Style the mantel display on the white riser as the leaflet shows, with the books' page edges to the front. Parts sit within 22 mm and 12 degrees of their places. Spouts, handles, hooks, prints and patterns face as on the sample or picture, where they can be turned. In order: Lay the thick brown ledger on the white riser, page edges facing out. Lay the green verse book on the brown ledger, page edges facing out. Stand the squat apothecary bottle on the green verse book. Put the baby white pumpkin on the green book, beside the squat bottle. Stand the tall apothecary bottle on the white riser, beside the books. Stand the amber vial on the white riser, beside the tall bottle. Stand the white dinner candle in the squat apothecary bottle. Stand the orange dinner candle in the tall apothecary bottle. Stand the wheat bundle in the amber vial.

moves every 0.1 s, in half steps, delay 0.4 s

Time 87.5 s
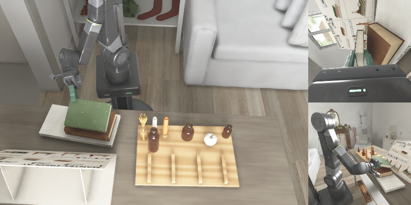C554 R418761437524527407506596529028e445674529

R502498499497500499500
R502498499
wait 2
R501514502
R501528502
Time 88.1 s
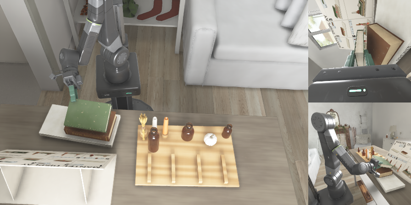C554 R418761437523527407505596529028e445674529

R503530501
R504522503
R504512503
hold
R504504498
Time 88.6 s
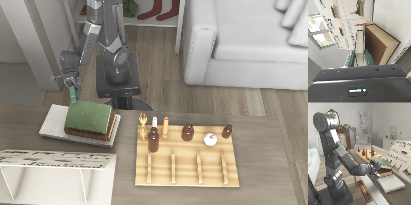C554 R418764437523527406505596529028e442674526

hold
R502498499499500498500
hold
R502498499499500498500
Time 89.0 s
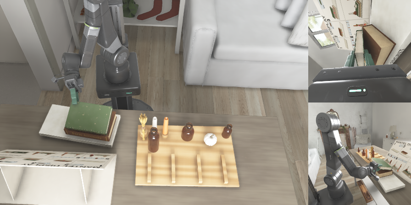C554 R418767438523525406505596526028e439675523

hold
hold
hold
hold
hold
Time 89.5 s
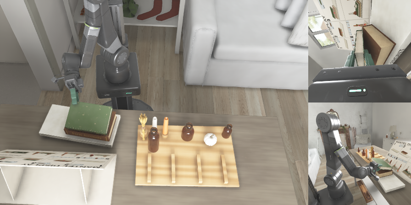C554 R418767438523524406505596526028e439675523

R500498500499500498535
R500500500500500500500
hold
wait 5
R503498501
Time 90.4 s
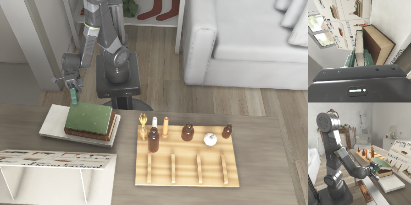C554 R418767438523524406505596526028e439675522

hold
hold
hold
hold
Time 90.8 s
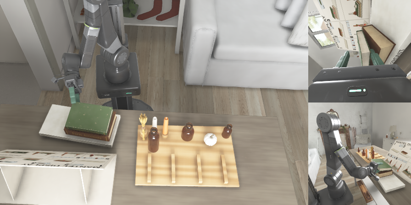C554 R417768437523524406505596526063e439675522

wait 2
R501500497506500499500
R502504495516498496500
R502506490524500494500
R501506488530500493500
R500504491532500492500
R500504496535500493500
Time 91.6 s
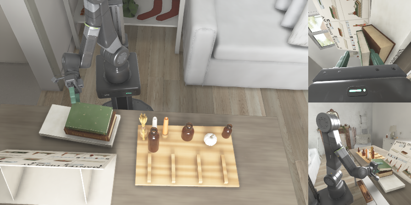C554 R418768437523526406505596528063e440675523

R500506504532500492500
R501504515527502495500
R503498528517500498500
R506488537508500498500
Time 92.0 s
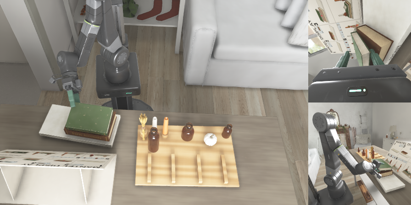C554 R418769435525544414509588547063e443674528

R507476539
R509462534
R519442515495504503500
R535424489487508505500
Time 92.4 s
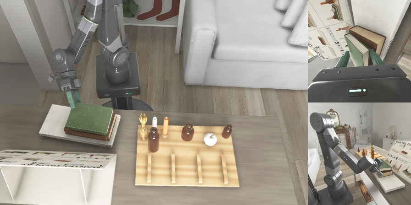C554 R418770438526559424512576564063e447674532

R553416472482510505500
R563418465480508501500
R575422466478504498500
R581428469480502492500
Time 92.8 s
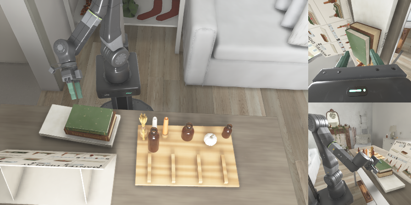C554 R420761445525559423513576563063e457674541

R587434473482500487500
R591440475485496485500
R569458482491496487500
R532482492
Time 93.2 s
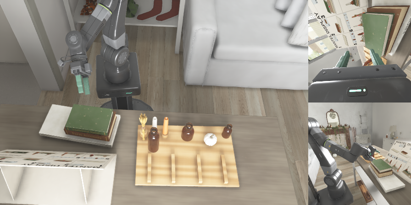C554 R433744438520548414515585551063e465676557

hold
hold
R499500498
hold
